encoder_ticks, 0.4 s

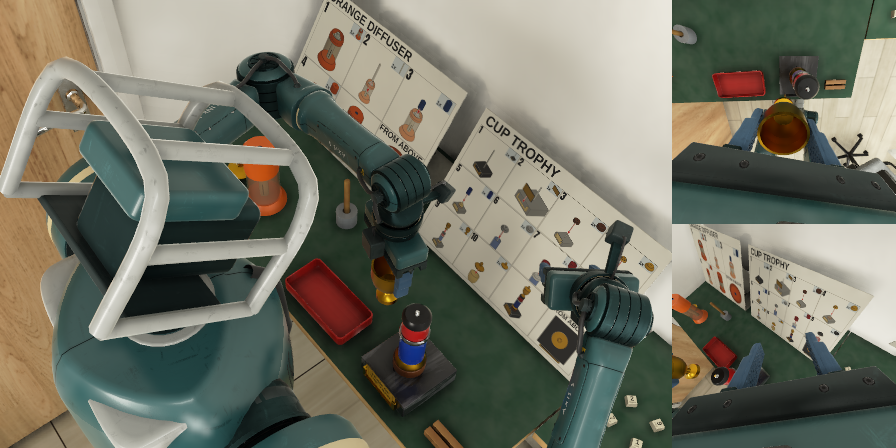R joints 47 26 -25 100 -117 84 -15, 559 -107 1114, 42 60 -68, 82 -58 0, 59. L joints 82 27 -80 115 -94 99 78, 369 56 1060, 0 1 -100, -17 -99 -1, 57. Torso joints 482. Base. Camera -41 -436 2021, 32 51 -80, 84 -54 0
2577,2349,1765,3191,715,3004,1883,59,2985,2350,1140,3352,982,3179,2930,57,482,0,0,2048

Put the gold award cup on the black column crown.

2582,2349,1765,3191,717,3007,1885,59,3003,2283,1119,3307,984,3158,2898,47,479,0,0,2048
